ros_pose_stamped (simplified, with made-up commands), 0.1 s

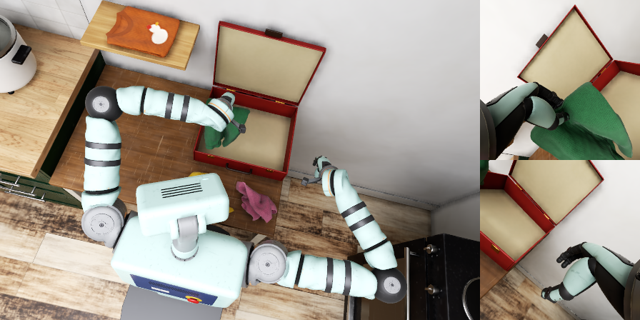R 425 -358 1042, 0 0 -100, 100 0 0, 52, tips 13 7 105, 18 72 105, 3 72 105. L 523 -8 1128, 15 1 -99, -99 0 -15, 1, tips 13 -35 103, 19 -49 106, 4 -49 105. Base. Camera -37 -69 2036, 40 -2 -92, 23 -97 12
right_pose: {position: {x: 0.4249, y: -0.3576, z: 1.0424}, orientation: {x: -0.707, y: -0.707, z: 0.000, w: 0.002}}
right_gripper: {position: 0.0524}
right_thumb: {thumb_x: 0.0125, thumb_y: 0.0069, thumb_z: 0.1046}
right_index: {index_x: 0.0180, index_y: 0.0721, index_z: 0.1053}
right_middle: {middle_x: 0.0030, middle_y: 0.0718, middle_z: 0.1054}
left_pose: {position: {x: 0.5229, y: -0.0081, z: 1.1280}, orientation: {x: -0.705, y: 0.705, z: -0.052, w: 0.056}}
left_gripper: {position: 0.0014}
left_thumb: {thumb_x: 0.0129, thumb_y: -0.0350, thumb_z: 0.1028}
left_index: {index_x: 0.0190, index_y: -0.0490, index_z: 0.1057}
left_middle: {middle_x: 0.0040, middle_y: -0.0489, middle_z: 0.1053}
base: {forward: 0.0000, left: 0.0000, turn_left: 0.000}

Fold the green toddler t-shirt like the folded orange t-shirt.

right_pose: {position: {x: 0.4259, y: -0.3522, z: 1.0438}, orientation: {x: -0.707, y: -0.707, z: 0.003, w: 0.000}}
right_gripper: {position: 0.0528}
right_thumb: {thumb_x: 0.0126, thumb_y: 0.0075, thumb_z: 0.1045}
right_index: {index_x: 0.0180, index_y: 0.0723, index_z: 0.1053}
right_middle: {middle_x: 0.0030, middle_y: 0.0720, middle_z: 0.1055}
left_pose: {position: {x: 0.5240, y: -0.0024, z: 1.1274}, orientation: {x: -0.705, y: 0.705, z: -0.052, w: 0.054}}
left_gripper: {position: 0.0000}
left_thumb: {thumb_x: 0.0168, thumb_y: -0.0599, thumb_z: 0.0890}
left_index: {index_x: 0.0159, index_y: -0.0287, index_z: 0.0964}
left_middle: {middle_x: 0.0042, middle_y: -0.0380, middle_z: 0.0999}
base: {forward: 0.0000, left: 0.0010, turn_left: 0.000}
